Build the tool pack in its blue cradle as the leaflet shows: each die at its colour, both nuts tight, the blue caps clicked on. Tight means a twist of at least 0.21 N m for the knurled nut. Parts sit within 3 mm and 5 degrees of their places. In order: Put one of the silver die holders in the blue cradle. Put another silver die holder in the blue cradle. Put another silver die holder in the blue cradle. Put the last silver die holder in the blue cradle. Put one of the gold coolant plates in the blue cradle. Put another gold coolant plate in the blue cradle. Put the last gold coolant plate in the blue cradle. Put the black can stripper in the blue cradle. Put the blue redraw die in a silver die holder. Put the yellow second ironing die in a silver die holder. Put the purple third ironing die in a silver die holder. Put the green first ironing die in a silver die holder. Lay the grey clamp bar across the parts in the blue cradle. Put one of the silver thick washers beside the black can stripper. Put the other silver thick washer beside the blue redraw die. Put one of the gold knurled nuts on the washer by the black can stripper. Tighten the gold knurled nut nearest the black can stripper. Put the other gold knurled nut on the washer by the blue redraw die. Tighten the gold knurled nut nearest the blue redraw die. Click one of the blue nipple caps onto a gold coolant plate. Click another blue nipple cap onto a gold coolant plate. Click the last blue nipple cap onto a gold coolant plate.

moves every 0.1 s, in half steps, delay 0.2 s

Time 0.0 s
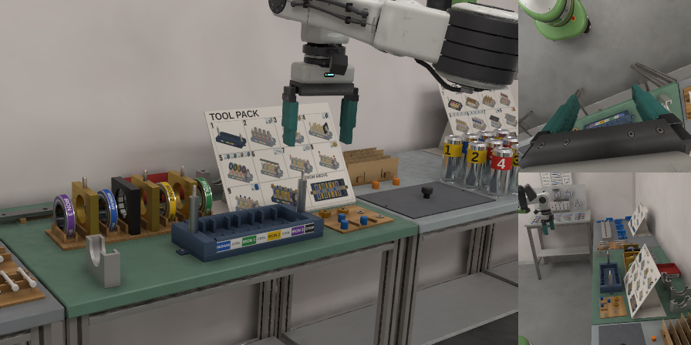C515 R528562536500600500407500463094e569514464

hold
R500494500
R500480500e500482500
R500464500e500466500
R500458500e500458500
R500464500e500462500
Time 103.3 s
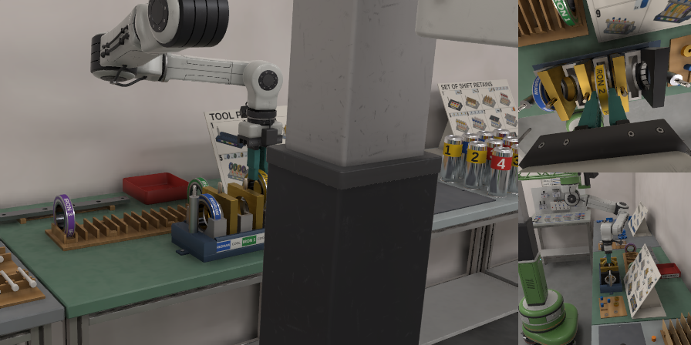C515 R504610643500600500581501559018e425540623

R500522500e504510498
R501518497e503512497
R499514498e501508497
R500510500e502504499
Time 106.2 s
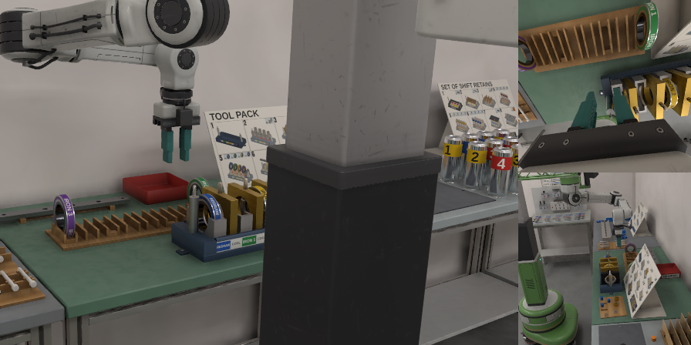C515 R450598634500600500582500558032e387527583

R381506480500502500500e472480407
R382508482e478476415
R381508480e487486424
R382508480e493512424
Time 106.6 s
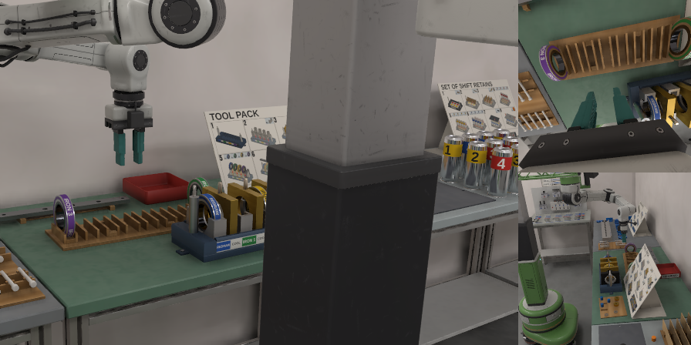C515 R428600631500600500582500557032e381524567

R390508483e498526430
R407510484501502502500e501518449
R428514487
R457526493
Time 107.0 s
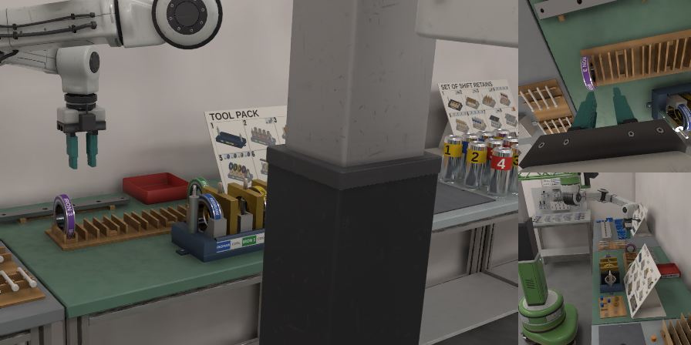C515 R403602626501600500582499557032e379526550

R481530498
R495518498
hold
R500500500
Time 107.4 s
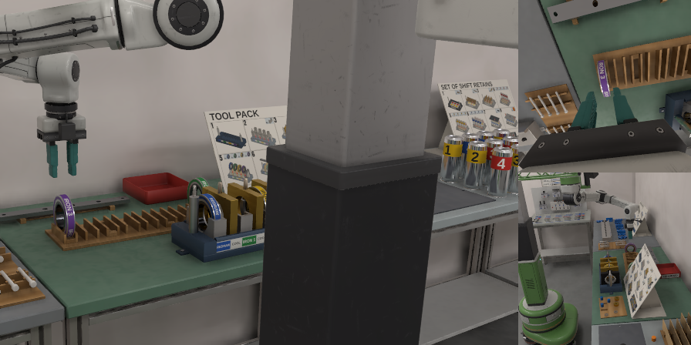C515 R395607625500600500583500556032e380529546

hold
R501506502
R501524502
R500540500500498500500
R502548499
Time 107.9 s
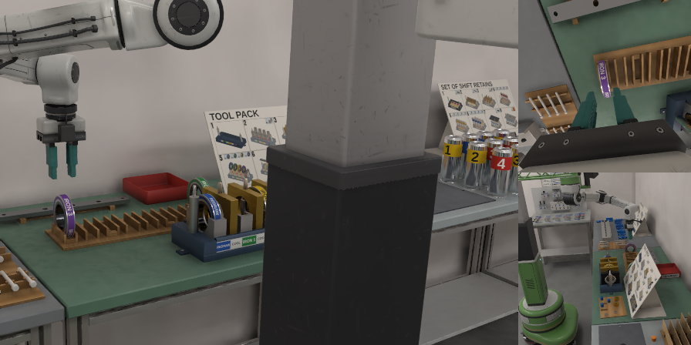C515 R395608625500600500583500556032e380529546

R503546501
R501540502
R502532499500500500468
R500524500
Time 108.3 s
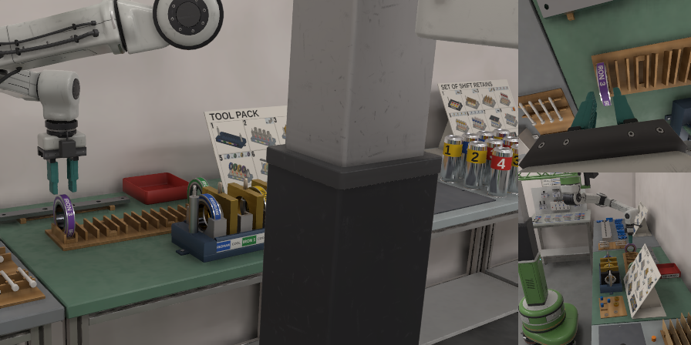C515 R395619625500600500582500557032e381536547

R500516500
hold
hold
R500500500
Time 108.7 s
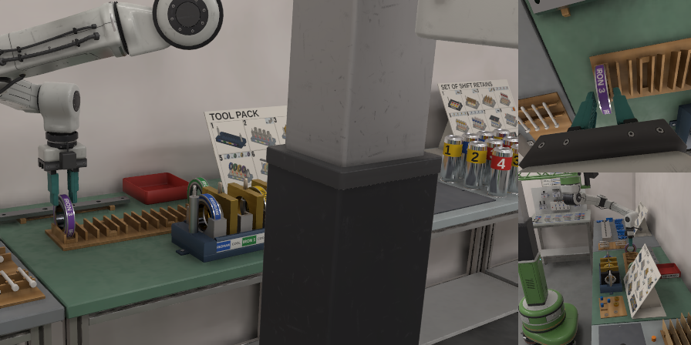C515 R395623625500600500582500557032e382539548

hold
hold
hold
R502470499e494476501
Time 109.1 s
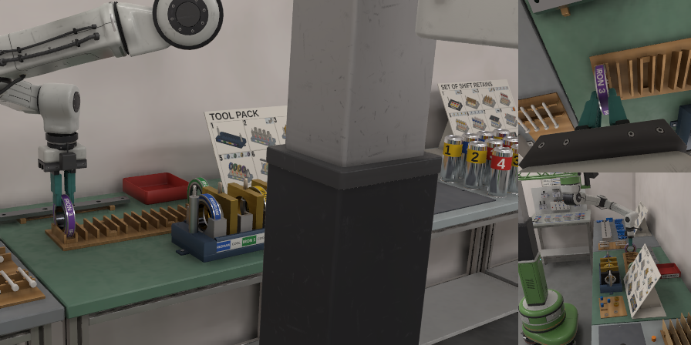C515 R395623625500600500582500557018e382539548

R505438502
R523412507
R547404511
R579422518
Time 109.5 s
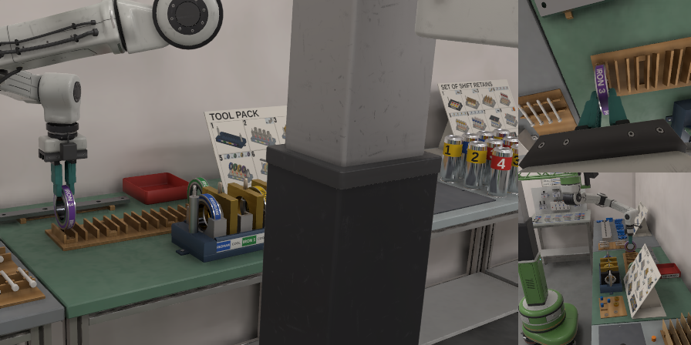C515 R397613626500600500582500557018e381532548

R604446524
R619464528e505494573
R623468527500498500500e510496584
R623468527e518502591
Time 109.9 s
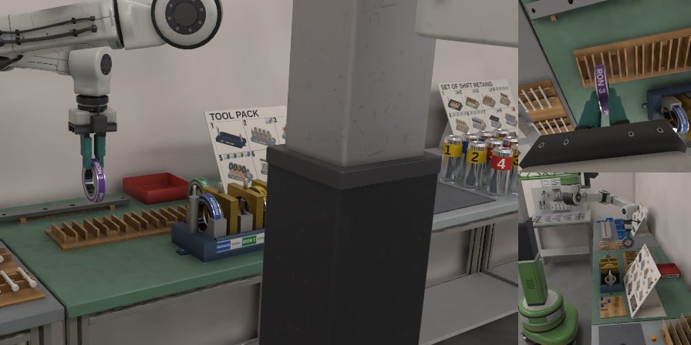C515 R418601631500600500582500557018e380528558

R623468527e526504598
R623470527e533502604
R623470527e541500607
R623468527499498498500e550500607
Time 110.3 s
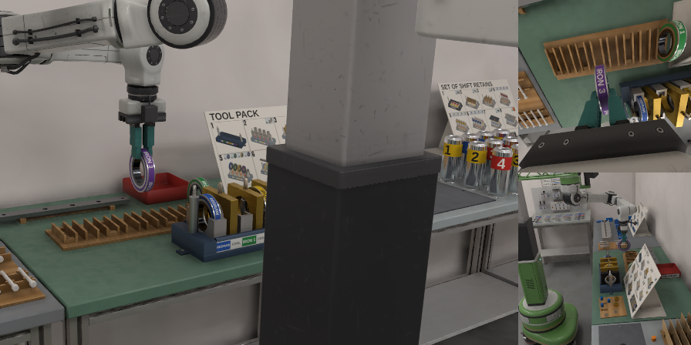C515 R444595637499600500582501558018e385529579

R621468528e559496607
R621470528e566496604
R623470527e578496603
R623468527e587496596
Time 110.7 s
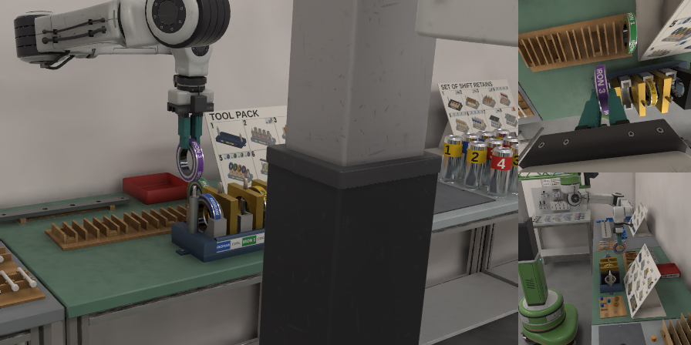C515 R470590643500600499581500559018e398529603

R622470525e592492589
R620470526e600488582
R620472526e602488572
R608484525502498499500e595492557
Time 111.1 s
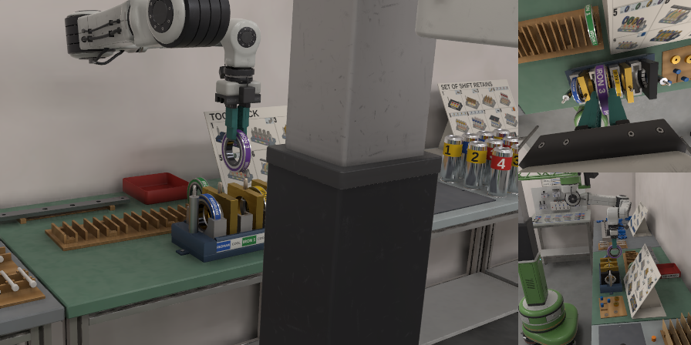C515 R497584649500600499581501559018e419528623

R591504520e581500542
R560530514e555512523
R532552507e532528507
R512562503e514536498
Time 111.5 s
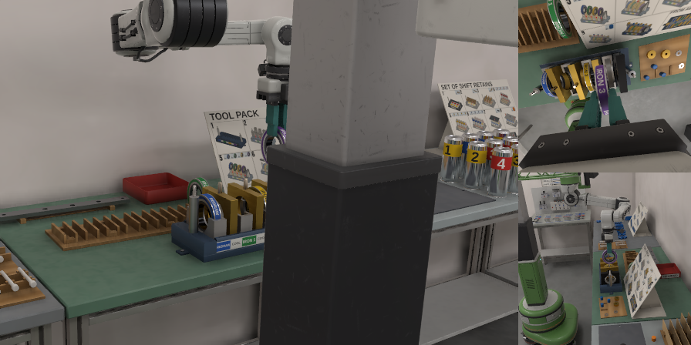C515 R517586653500600500581500559018e437528633

R503566501e506536493
R498560501e503532492
R497548499e501524493
R499524498e500516496
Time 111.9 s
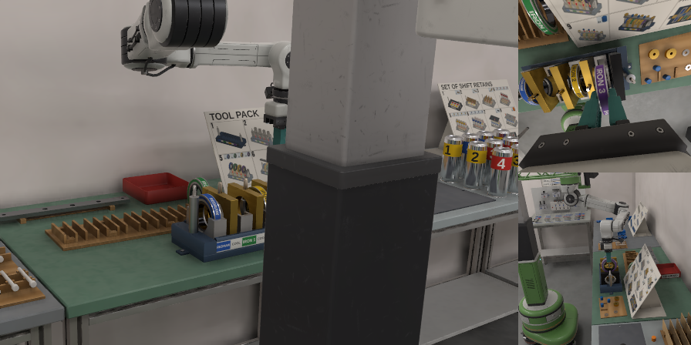C515 R519601654500600500581500559018e439536632

Re500502500
hold
R499494498
hold
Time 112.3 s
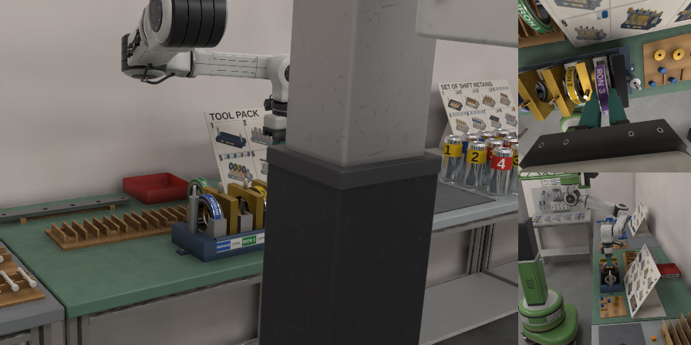C515 R518605653500600500581500559018e439538631

hold
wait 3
R499506498
R497518499
R497526499
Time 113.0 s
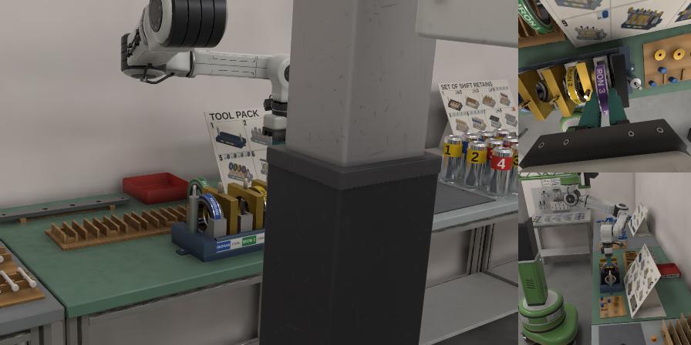C515 R518605653500600500581500559018e439539631

R500526500
R500526500
R502524499
R500522500
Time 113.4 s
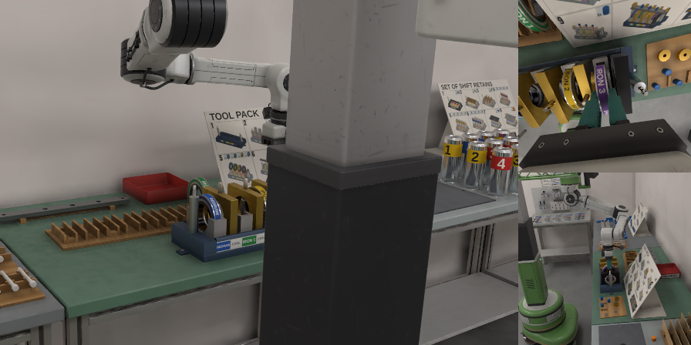C515 R518612653500600500581500559018e439543630

R499520498
R499516498
R500510500e504502500
R500502500e503496503
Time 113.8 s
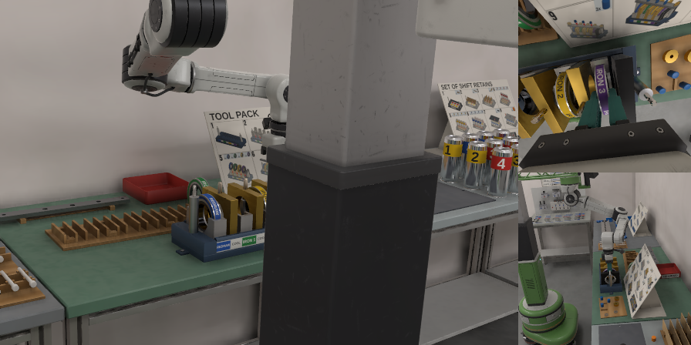C515 R518618653500600500581500559018e440546629

Re503500501
hold
hold
R500494500
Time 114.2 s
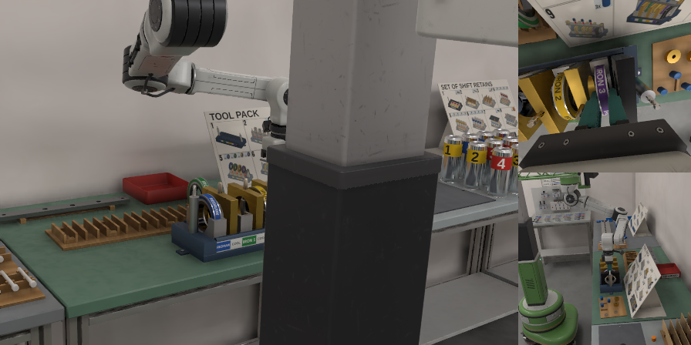C515 R518618653500600500581500559018e440545629

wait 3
R500500500500500500510
R500500500500500500504
R500490500
R499466498
R499442498500498500500
R497424499500494500500
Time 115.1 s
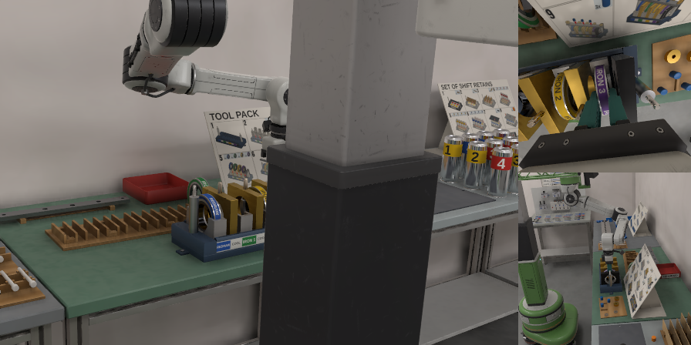C515 R518617653500600500581500559027e440544629

R493422503499486498510e484460508
R483436506498472496500
R476456509498456496500
R470472512498444496500
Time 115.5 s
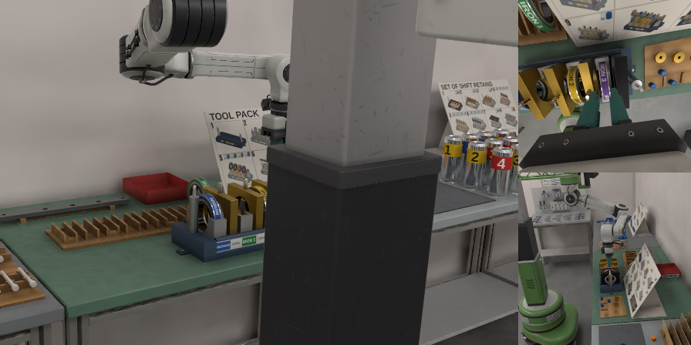C515 R517601654501600500576499566022e436537630

R468482512497438495500
R466490516499436494500
R466496516500434496500e467506480
R465498514498434496500
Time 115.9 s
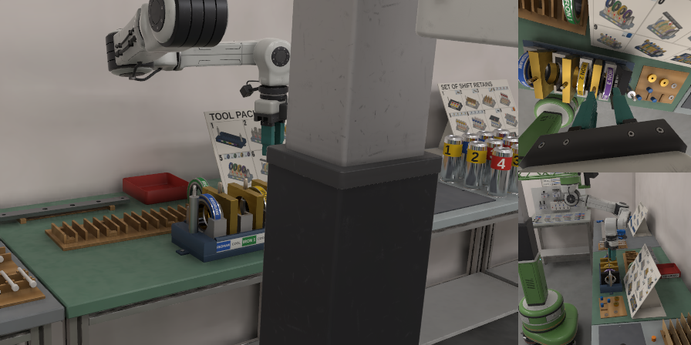C515 R510595656505600500542498591032e429539626

R465500514497436495500
R466502516499436494500
R466502516500436496500
R465500514500436496500
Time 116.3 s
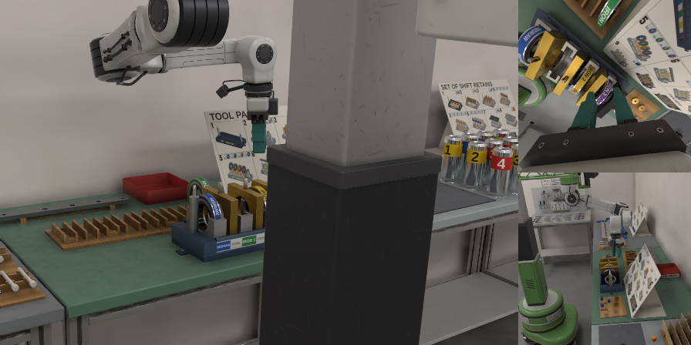C515 R502595660508600502493498600032e423542621

R465502514499436494500e476514476
R466502516500434496500e476510478
R464500517503434497500
R465500514505436497500
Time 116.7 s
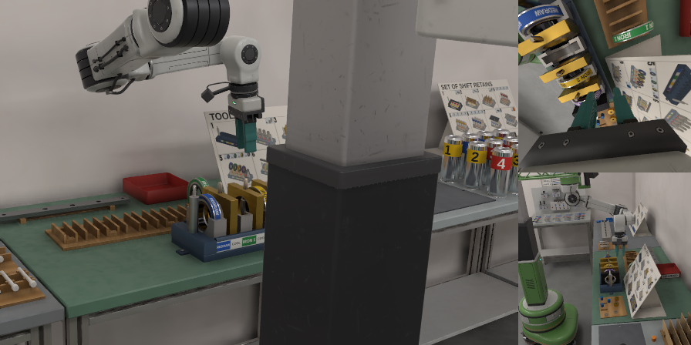C515 R495596663510599506447500585032e418545616

R461502516506436499500
R464502517504436500500
R464500517504436500500e490508487
R461500516506436499500e490506489
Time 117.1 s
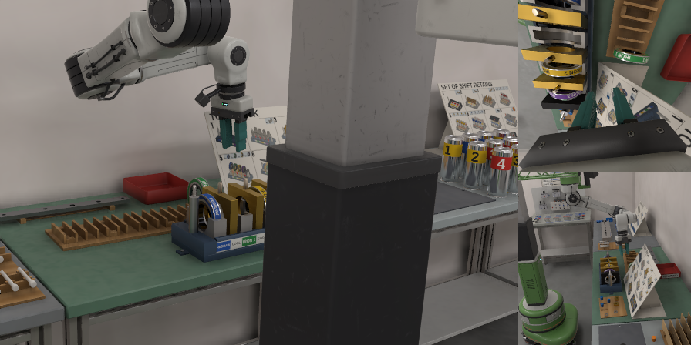C515 R488596666507599513417499555032e415548613

R458500515506434499500
R461500516506434499500
R463502515504436500500
R462508513504436500500
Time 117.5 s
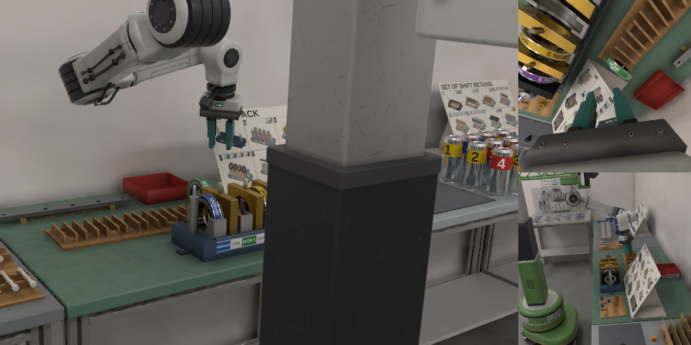C515 R479596670500598519400498509032e413550610

R464514512506440499500e502514490
R469524510506448499500e502516490
R476532509504460498500
R486542504502476499500
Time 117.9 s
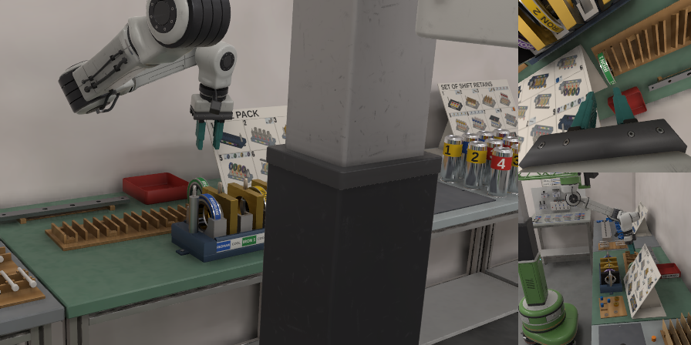C515 R470599673490597521409499458032e414555607

R494536501501488502500
R500522500
R500506500500500500500
hold
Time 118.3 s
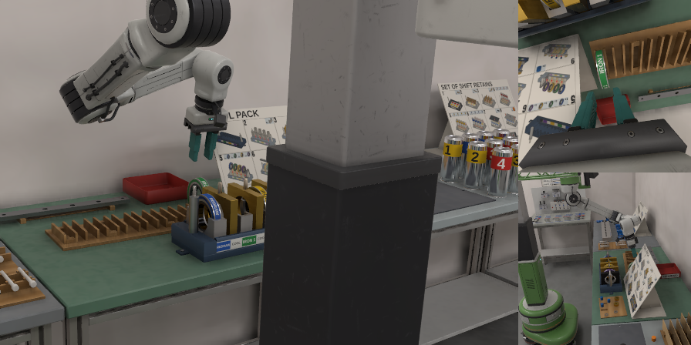C515 R467607674486597520417500443032e416559606

hold
R502518499
R502538499
R501548497500502500500
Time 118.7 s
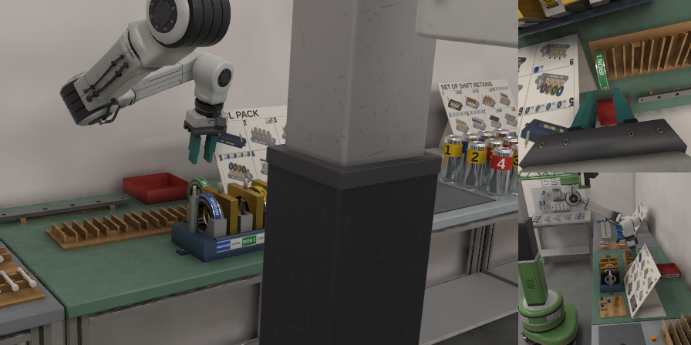C515 R467607674487597520417500444032e416560605

R501546497e504516489
R500542500e505512491
R500536500500500500468e506512493
R502526499
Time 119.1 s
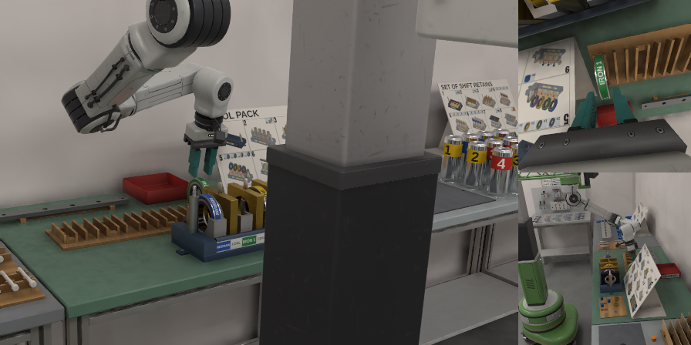C515 R468616674487597520417500444032e417563603

R500518500
R500510500
hold
hold
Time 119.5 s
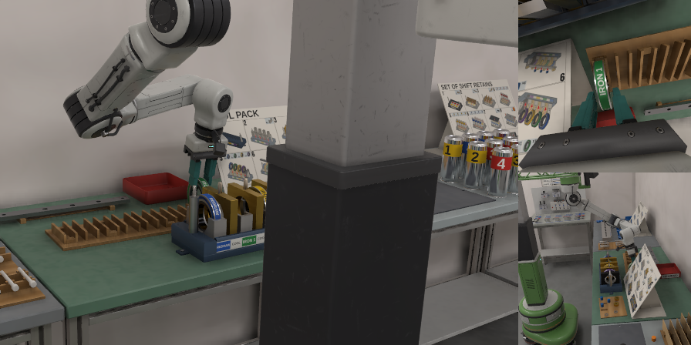C515 R468623674487597520417500444022e418565602

hold
hold
R499468498
R500434500
R501396502e482456524
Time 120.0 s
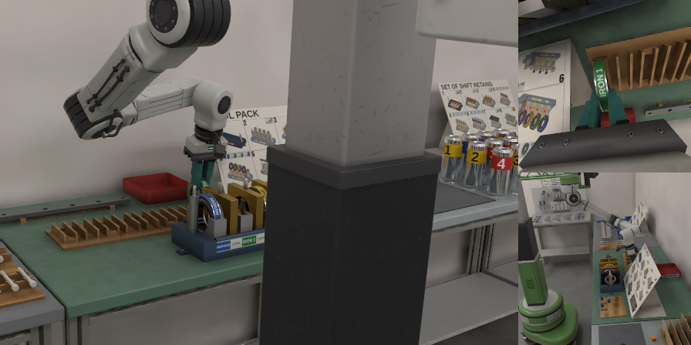C515 R468623674487597520417500444018e418565602

R504376498e481448526
R508380485e482448524
R520402467e475436523
R535434437502498499500e470422521
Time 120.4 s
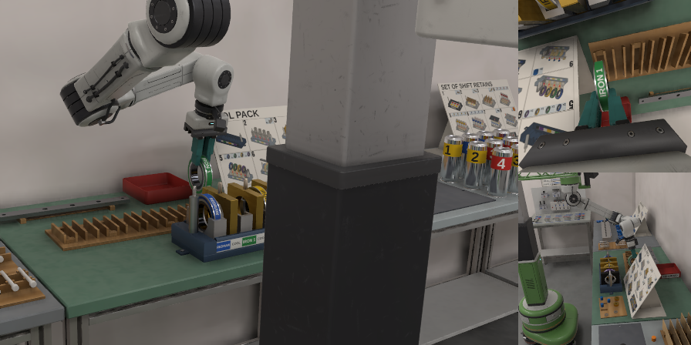C515 R468601673487597519417500444018e414555607

R549462411e473414522
R557482394500496500500e487428524
R559490389e505444529
R557500394500498500500e517456532
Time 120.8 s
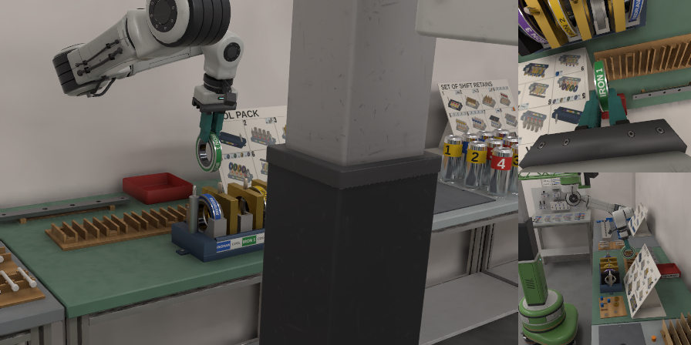C515 R476590658487597520418500443018e410540612

R553512405500498500500e527484529
R538532430e525514517
R524550456500498500500e520534504
R512554479e512534497
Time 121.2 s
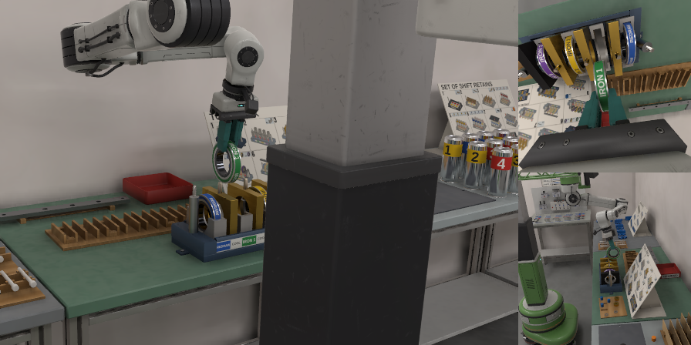C515 R488593637486597520419500442018e414536617

R507546490e506526493
R501524497e502514495
Re499504498
R502494499
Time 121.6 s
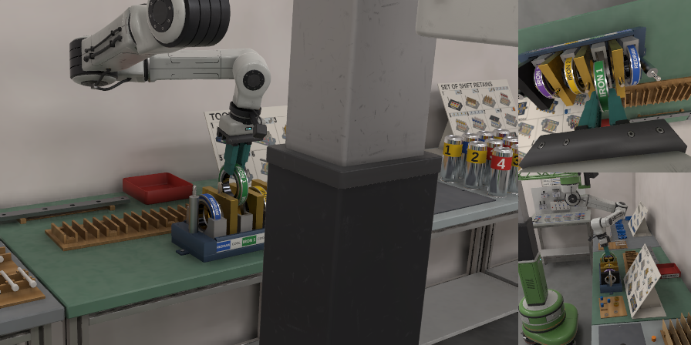C515 R490603633486597520419500441018e415542616

hold
hold
hold
R499506498
R499520498
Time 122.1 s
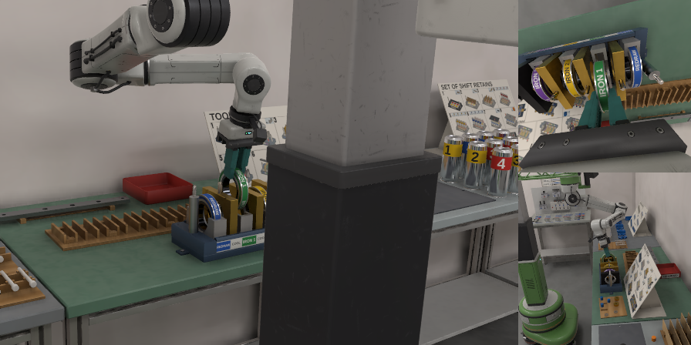C515 R490604633486597519419500441018e416543616

R501526497
R502524499e503512497
R501524497e501508497
R500524500e501508497
